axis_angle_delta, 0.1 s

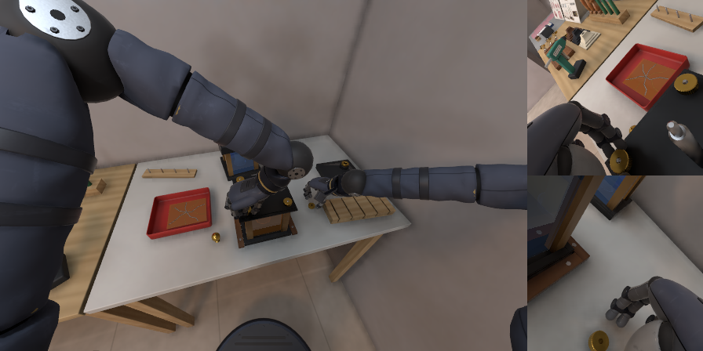R 548 -188 41, 0 0 -100, 89 45 0, 37, tips 15 21 124, 24 73 126, 6 73 125, -10 40 66, -22 39 60. L 414 48 177, 0 0 -100, -6 -100 0, 22, tips 14 -27 124, 24 -64 125, 6 -64 125, -10 -40 66, -21 -39 59. Base. Head 0 45. Camera 132 1 591, 71 0 -71, 0 -100 0

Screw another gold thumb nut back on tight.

right position: -0.1 -0.1 0.0; rotation: 0.87 -0.41 -0.27 0.1; gripper: 3.7; thumb: 0.0 0.0 0.0; ring: 0.0 0.0 0.0; little: 0.0 0.0 0.0
left position: 0.1 -0.1 0.0; rotation: 0.02 -0.01 1.00 4.3; gripper: 0.1; thumb: 0.7 -4.8 -2.5; index: -0.4 2.2 -1.0; middle: -0.1 2.1 -1.1; ring: 0.0 0.0 -0.3; little: 0.0 0.0 -0.2
base: 0.0 0.0 0.0
head: 0.0 0.1
